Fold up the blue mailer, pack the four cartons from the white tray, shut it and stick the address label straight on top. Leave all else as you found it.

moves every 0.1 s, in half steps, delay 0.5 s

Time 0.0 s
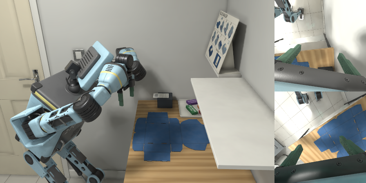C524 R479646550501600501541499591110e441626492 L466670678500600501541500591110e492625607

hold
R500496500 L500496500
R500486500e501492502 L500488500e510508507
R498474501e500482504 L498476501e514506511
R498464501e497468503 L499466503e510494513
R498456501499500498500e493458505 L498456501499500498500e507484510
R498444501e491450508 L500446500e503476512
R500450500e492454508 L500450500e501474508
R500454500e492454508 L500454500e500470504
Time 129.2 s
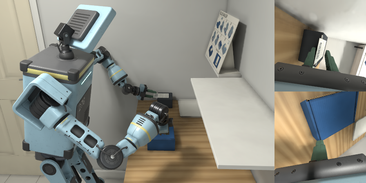C524 R532686532524586544506453588000e465666458 L523699675593533518534406497029e428620683

L500500500500500500495
hold
L500500500500500500496
hold
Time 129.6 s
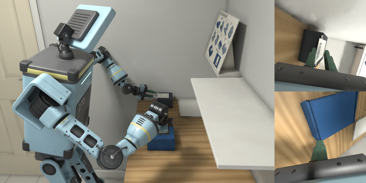C524 R532686532524586545506453588000e465666458 L523699675593533518534406497019e428620683

L498500501500500500497
hold
L498496501500500500497
L496478500
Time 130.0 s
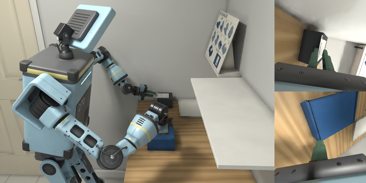C524 R532686532524586545507453588000e465666458 L523699675593533519534406497010e428620683

L489460500
L484450498
L487448490
L492460466
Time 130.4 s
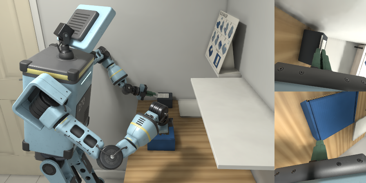C524 R532686532524586545506453588000e465666458 L523699675593533518534406497001e428620683

L494468441
L496478417501500497500
L499484398500500496500
L499488389
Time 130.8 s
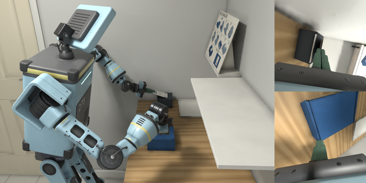C524 R531686532524586545506453588000e465666458 L521690675593533519534406497000e419616685

L499488389499500498500
L499488389501498497500
L499488389500498496500
L499490389e591536464
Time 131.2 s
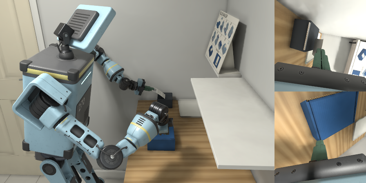C524 R532686532524586544507453588000e465666458 L520684660593532519533406497000e422617684

L499492389e598536455
L497494390501500497500e600540443
L496498391e597548431
L495500389498498496500e592550420
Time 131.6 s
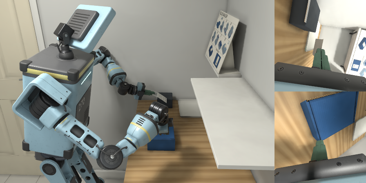C524 R532686532524586544507453588000e465666458 L520681637593530520531405497000e437623681

L493504389498498496500e585554410
L493504389e575554402
L493508389501500497500e566554397
L492504388e555550391
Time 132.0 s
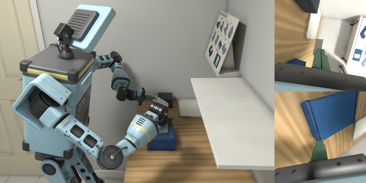C524 R532686532524586544507453588000e465666458 L519679613594528520529404497000e458631669

L492504388498500496500e536556393
L493506389e500584402
L493508398501500497500e477596414
L495504439e479562446
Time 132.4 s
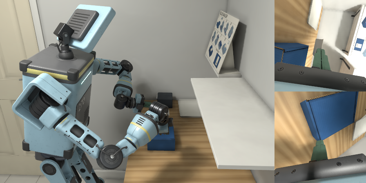C524 R532687532524586544507453588000e465666458 L518680589594526520527404498000e475643649

L499500478500500500500
hold
hold
hold
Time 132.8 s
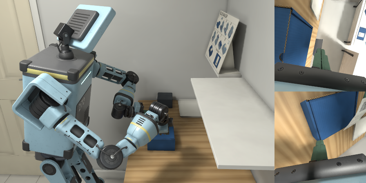C524 R532686532524586544507453588000e465666458 L516681565595524521525403499000e477659627

hold
R506500533496500502500 L500524500500502489500e477526503
R511500565492498501500 L498548501499502483500e456548504
R512500582490498502500 L495554504500500485500e451550504
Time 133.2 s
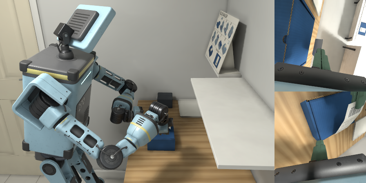C524 R532686532524586544506453588000e465666458 L516681560595524521525403498000e476662625

R513498579491498504500 L495540504500500489500e460538502
R513500575491500504500 L494534501e468530501
R513506569492500501500 L491528500e474522500
R508528549 L494526501e477518502
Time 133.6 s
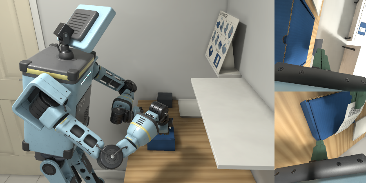C524 R532687536523587543507454589000e468664464 L516684559596519521520402498000e472667625

R504552524498498501500 L495526502e478516501
R499562507 L496518500
R496552502500500500500 L499504498500500500510
R496532500 L500500500500500500509
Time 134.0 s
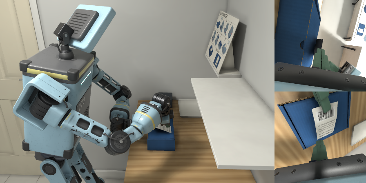C524 R535687553520591537507461592000e473658480 L515693560597513521514401499000e464674625

hold
hold
R499512498 L496502500
L477500497e482516499
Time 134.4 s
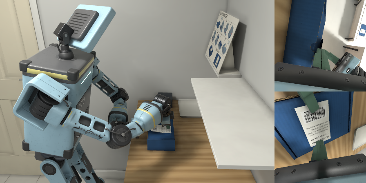C524 R535697558519591536506463593000e471660484 L514697560597513521514401499000e462676625

R497508499 L456496493e464528498
R496492500 L443490499e456530504
R487476501 L448476512e454522516
R462478503 L456462535e444516538
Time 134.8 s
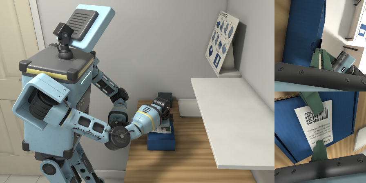C524 R535698558520591536506462592000e471660483 L514696560597513521513401499008e462676625

R441496504 L463454549e437510552
R453522503 L474470535e455506537
R483528501 L490488513
R500524500
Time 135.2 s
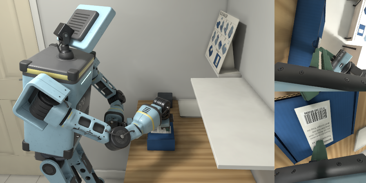C524 R534697558520591536506463593000e471660483 L505695560597514521514401499008e453681627

hold
R497492499
R489474500
R465476505
